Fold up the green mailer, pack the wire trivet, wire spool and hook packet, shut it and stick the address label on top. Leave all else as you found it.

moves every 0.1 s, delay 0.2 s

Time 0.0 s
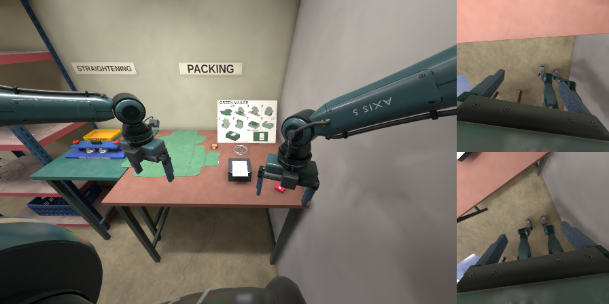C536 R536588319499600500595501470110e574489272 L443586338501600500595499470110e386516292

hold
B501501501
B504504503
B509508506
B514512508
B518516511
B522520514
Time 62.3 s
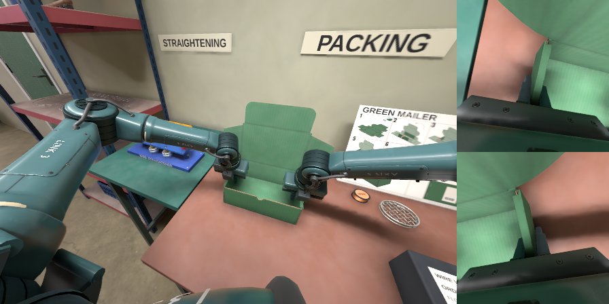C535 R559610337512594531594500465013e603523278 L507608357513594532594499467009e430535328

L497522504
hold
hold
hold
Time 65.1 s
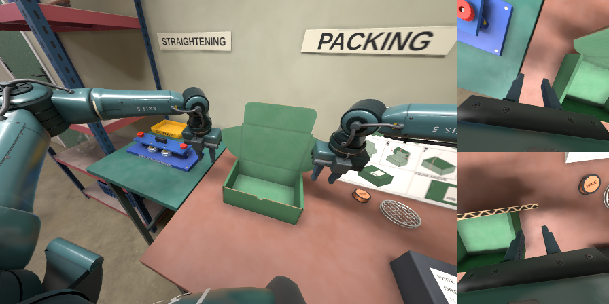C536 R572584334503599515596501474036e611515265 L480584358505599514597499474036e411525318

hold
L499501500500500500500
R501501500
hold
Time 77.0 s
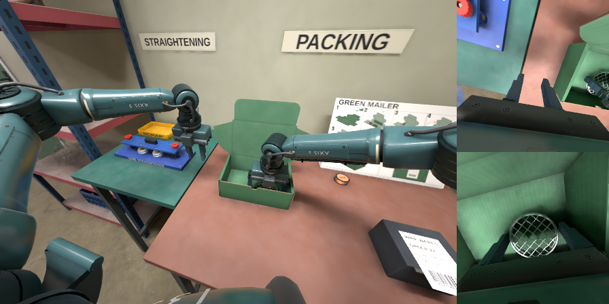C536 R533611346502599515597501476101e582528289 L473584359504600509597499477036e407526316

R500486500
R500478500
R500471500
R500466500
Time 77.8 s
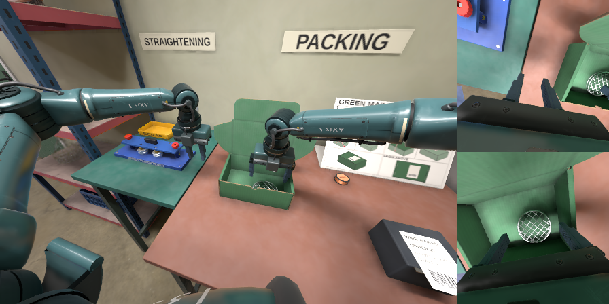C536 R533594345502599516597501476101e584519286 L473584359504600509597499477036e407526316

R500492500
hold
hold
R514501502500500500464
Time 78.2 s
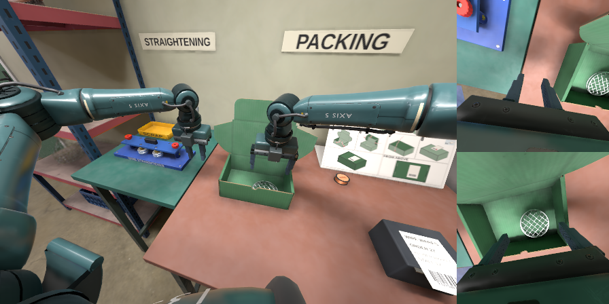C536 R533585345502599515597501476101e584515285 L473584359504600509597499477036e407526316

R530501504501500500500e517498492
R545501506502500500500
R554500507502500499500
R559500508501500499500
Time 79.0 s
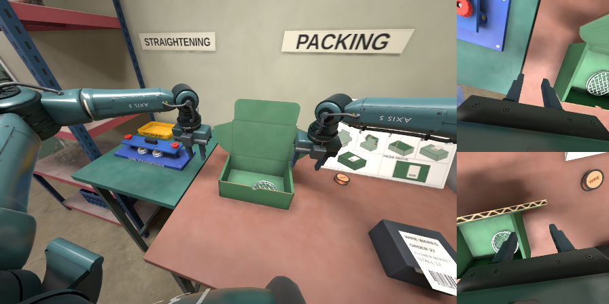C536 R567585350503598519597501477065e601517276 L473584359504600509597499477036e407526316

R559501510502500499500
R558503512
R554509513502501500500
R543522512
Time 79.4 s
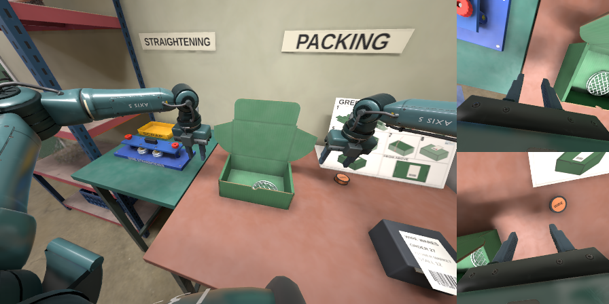C536 R593585354504597522597501477065e609521271 L473584359504600509597499477036e407526316

R530533509502500499500
R518534506
R512527504
R506514503
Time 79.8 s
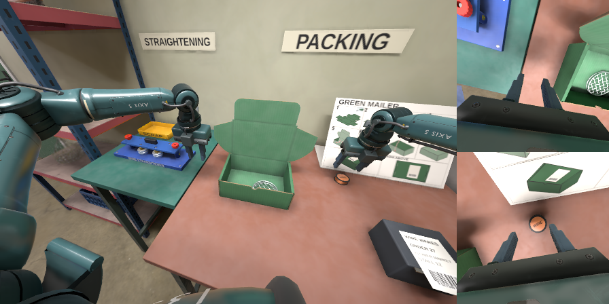C536 R610596359504597524597502476065e611529271 L473584359504600509597499477036e407526316

R501504501
hold
R500500500
hold
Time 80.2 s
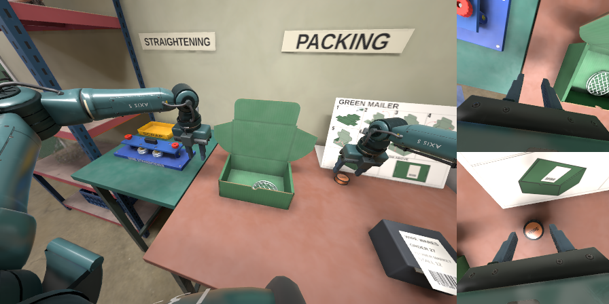C536 R613601360505597524597501476065e610534273 L473584359504600509597499477036e407526316

hold
R500504500
R500510500
R500516500
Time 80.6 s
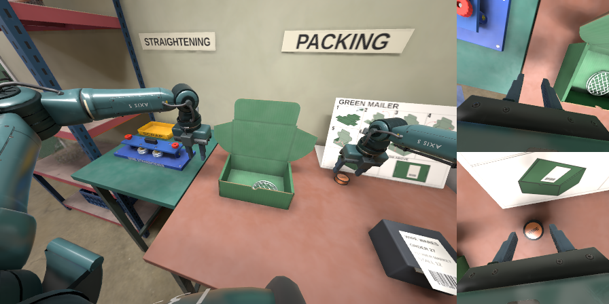C536 R613601360505597525597501476065e610534273 L473584359504600509597499477036e407526316

R500518499
R501516499
R501512500
R500507500
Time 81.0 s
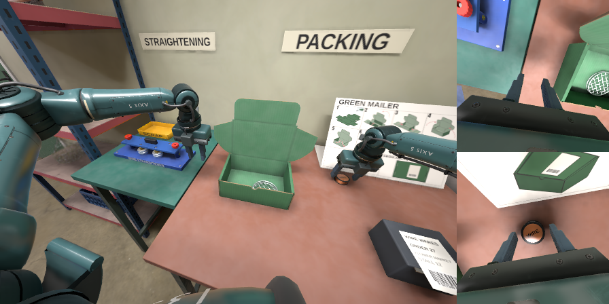C536 R613608360505597525597501476065e610537273 L473584359504600509597499477036e407526316

hold
hold
R500500500500500500497
hold
R500500500500500500497
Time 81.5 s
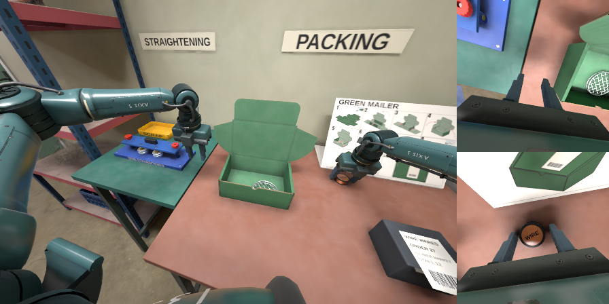C536 R613611360505597525597501476065e610539274 L473584359504600509597499477036e407526316

hold
R500500500500500500497
hold
R500500500500500500497
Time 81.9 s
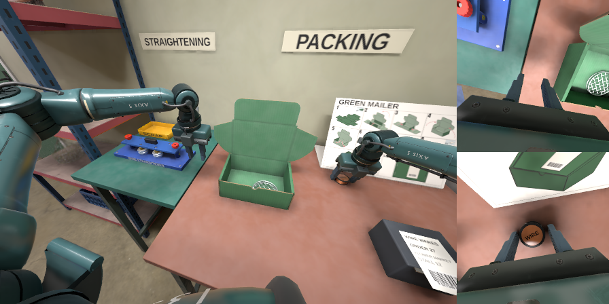C536 R613611360505597525597501476060e610539274 L473584359504600509597499477036e407526316

hold
R500500500500500500497
hold
R500500500500500500497
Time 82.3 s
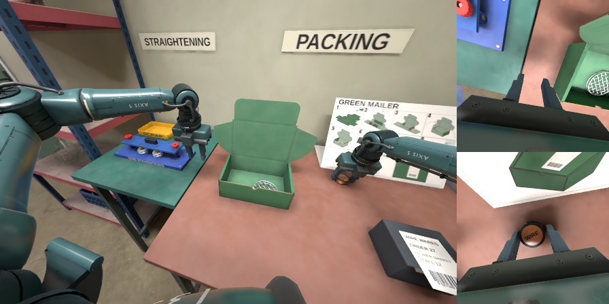C536 R613611360505597525597501476054e610539274 L473584359504600509597499477036e407526316

hold
R500500500500500500497
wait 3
R500493500
R500484501
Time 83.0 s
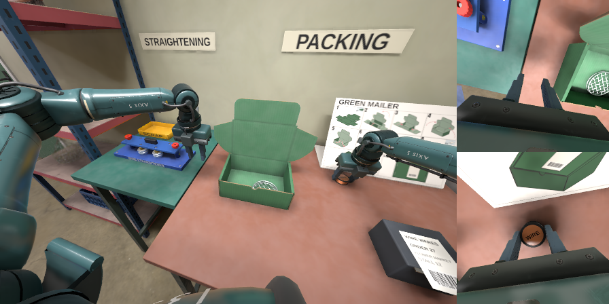C536 R613611360505597525597501476048e610539274 L473584359504600509597499477036e407526316

R496468503
R490456505e496476500
R481450509e489473507
R472452511
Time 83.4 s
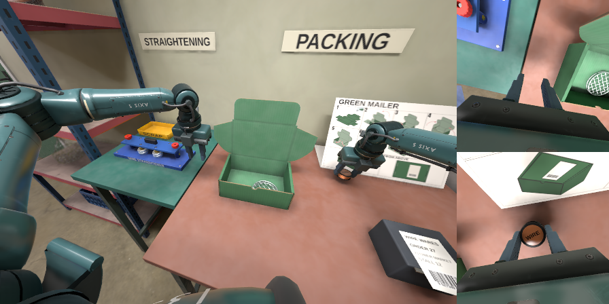C536 R612601360505597524597501476048e610536273 L473584359504600509597499477036e407526316

R461468505
R455486493
R463497472
R473498455
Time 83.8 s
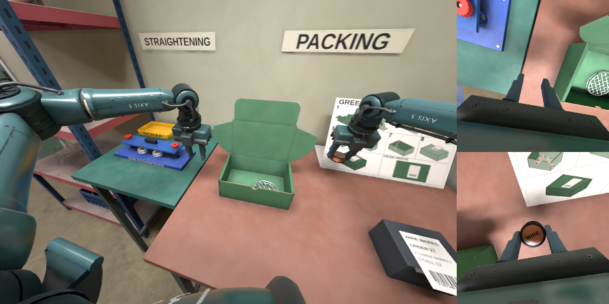C536 R598585363505597524597501476048e605525275 L473584359504600509597499477036e407526316

R468499457
R455499471e499486495
R445500493e481489514
R442500510e468493527
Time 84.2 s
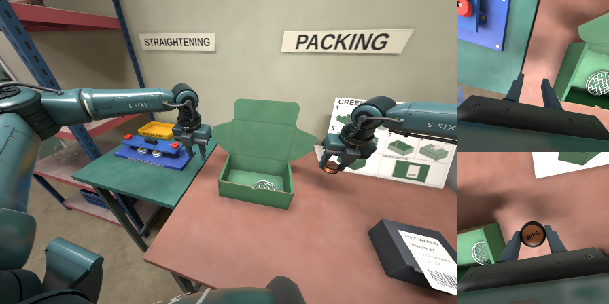C536 R582585347505597525597501476048e611519267 L473584359504600509597499477036e406526317

R441500519
R441499521
R442499521
R443499520
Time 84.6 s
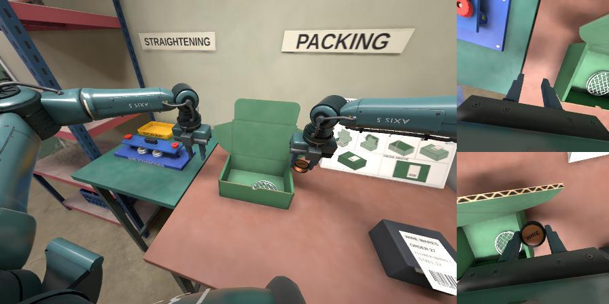C536 R558585351505597524597501476048e599515276 L473584359504600509597499477036e407526316

R446500519
R451501517
R460500514
R470500510
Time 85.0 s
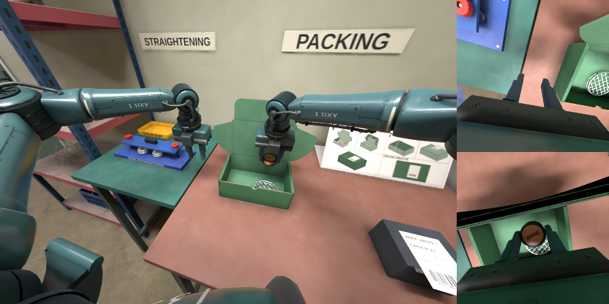C536 R534585359505597523597501476048e579519288 L473584359504600509597499477036e407526316

R484500506
R494500502
hold
hold
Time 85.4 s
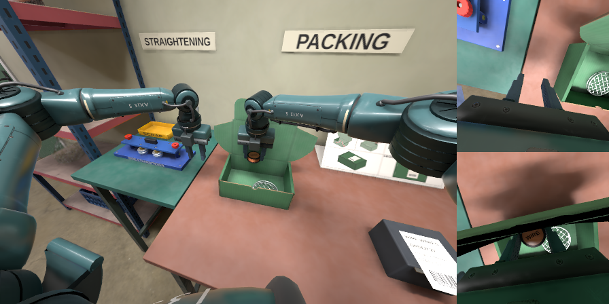C536 R523586363505597523597501476048e566522292 L473584359504600509597499477036e407526316

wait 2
R501498500
hold
R501499500
hold
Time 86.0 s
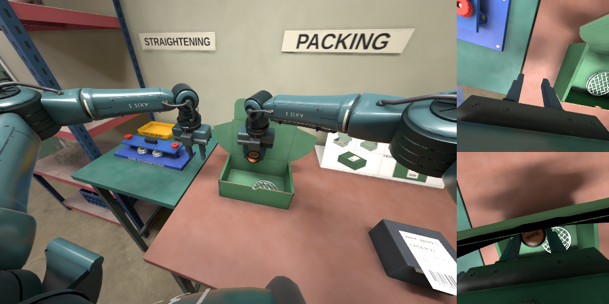C536 R523586363505597524597501476048e566522292 L473584359504600509597499477036e407526316

hold
R500499500
R500503500e498498500
R500513500
R500523499
R500533499
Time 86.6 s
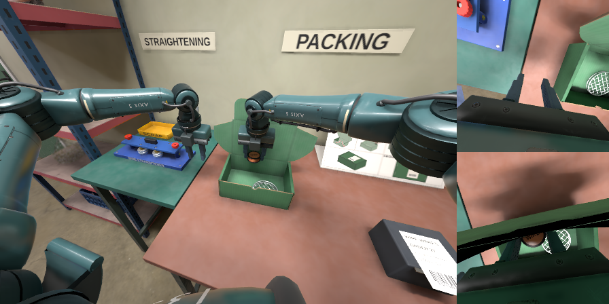C536 R523587363505597524597501476048e566522292 L473584359504600509597499477036e407526316

R500536500
R500534500
R500527500
R500518499
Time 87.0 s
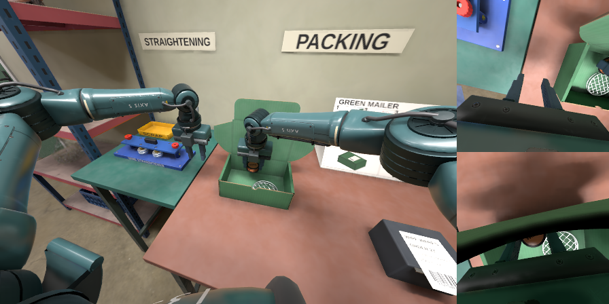C536 R523600363505597524597501476048e566529293 L473584359504600509597499477036e407526316

R499510499
R499506500
R500504500
hold
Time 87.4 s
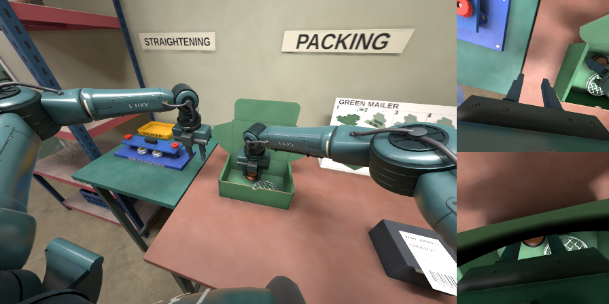C536 R523609363505597524597501476048e565534294 L473584359504600509597499477036e407526316

hold
R500500500500500500508
hold
hold
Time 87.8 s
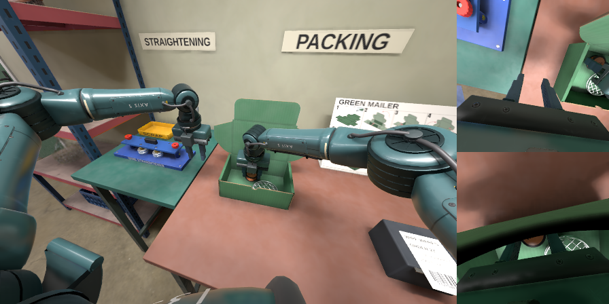C536 R523610363505597524597501476048e565534294 L473584359504600509597499477036e407526316

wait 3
R500496500
R500488500
R500479500
R500473500
